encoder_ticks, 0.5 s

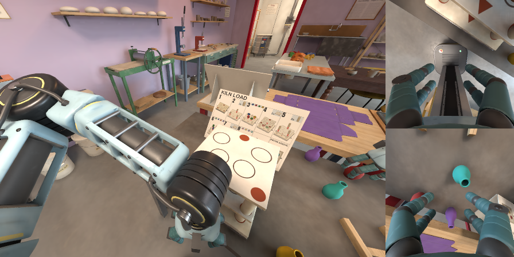R joints 126 87 -123 81 -87 82 84, 454 -569 140, 19 0 -98, 0 100 0, 56, tips 18 -36 131, 19 36 131, -19 37 131, -19 -36 131. L joints 112 17 -90 134 -70 80 24, 222 6 170, 0 1 -100, -1 -100 -1, 55, tips 18 35 131, 19 -36 131, -19 -36 131, -19 36 131. Torso joints 623. Base. Camera 138 7 554, 77 7 -63, 9 -100 0
3480,3033,646,2972,1054,2980,3006,56,18,-36,131,19,36,131,-19,37,131,-19,-36,131,3327,2245,1020,3567,1254,2964,2321,55,18,35,131,19,-36,131,-19,-36,131,-19,36,131,623,0,0,2048

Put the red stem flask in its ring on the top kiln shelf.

3479,3033,645,2970,1054,2979,3004,57,18,-36,131,19,37,131,-19,37,131,-19,-36,131,3327,2243,1020,3565,1255,2964,2321,55,18,36,131,19,-36,131,-19,-36,131,-19,37,131,623,-12,-75,2089
